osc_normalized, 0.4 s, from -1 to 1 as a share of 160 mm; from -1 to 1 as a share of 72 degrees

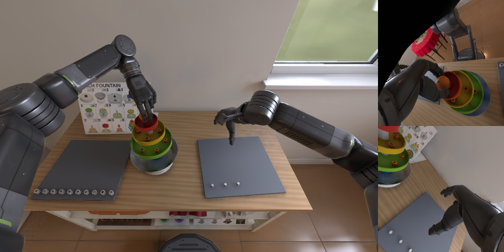R 475 -140 1011, 0 0 -100, 94 34 0, 96, tips 15 -11 123, 23 105 124, 6 105 126, -10 40 66, -21 39 60. L 502 168 1078, 1 -1 -100, 83 56 0, 35, tips 16 -22 124, 24 -72 126, 6 -73 126, -10 -43 56, -22 -42 51. Base. Head 0 46. Camera 75 0 1461, 69 0 -72, 0 -100 0

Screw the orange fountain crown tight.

[0.001, -0.003, -0.001, 0.000, 0.000, 0.000, -1.00, 0.000, 0.000, 0.000, 0.000, 0.000, 0.000, 0.000, 0.000, 0.000, 0.000, 0.000, 0.000, 0.000, 0.000, 0.000, 0.000, 0.000, 0.000, 0.003, 0.000, -0.119, 0.15, 0.000, 0.059, 0.008, -0.003, -0.043, 0.004, 0.001, -0.045, 0.006, 0.000, 0.006, 0.000, 0.000, 0.000, 0.000, 0.000, 0.000, 0.000, 0.000, 0.000]
